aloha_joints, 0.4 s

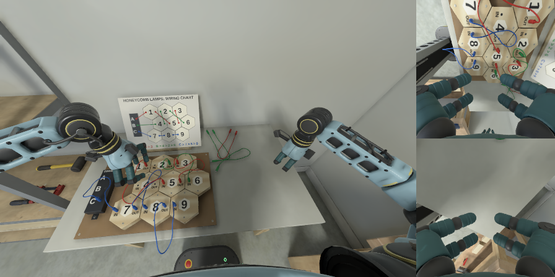R joints 24 67 -25 116 72 -101 90, 403 -344 183, -3 -1 -100, 55 -83 -1, 25, tips 19 -21 110, 19 20 109, -19 20 109, -19 -20 109. L joints 94 70 -91 129 -81 80 58, 376 190 262, 0 -23 -97, 100 0 0, 40, tips 19 28 112, 19 -28 112, -19 -28 112, -19 28 112. Torso joints 772. Base. Head -5 48. Camera 131 -8 671, 67 -6 -74, -9 -100 0
[1.636, 1.227, -1.583, 2.245, -1.407, 1.399, 1.013, 0.36, 0.019, 0.028, 0.112, 0.019, -0.028, 0.112, -0.019, -0.028, 0.112, -0.019, 0.028, 0.112, 0.414, 1.171, -0.431, 2.017, 1.249, -1.765, 1.570, 0.22, 0.019, -0.021, 0.110, 0.019, 0.020, 0.109, -0.019, 0.020, 0.109, -0.019, -0.020, 0.109, 0.772, 0.000, 0.000, 0.000, -0.087, 0.837]

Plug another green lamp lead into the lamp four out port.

[1.634, 1.228, -1.584, 2.246, -1.409, 1.396, 1.012, 0.35, 0.019, 0.028, 0.112, 0.019, -0.028, 0.112, -0.019, -0.029, 0.112, -0.019, 0.028, 0.112, 0.674, 0.768, -0.768, 1.888, 1.024, -1.837, 2.087, 0.22, 0.019, -0.021, 0.110, 0.019, 0.020, 0.109, -0.019, 0.020, 0.109, -0.019, -0.020, 0.109, 0.773, 0.000, 0.000, 0.000, -0.087, 0.837]
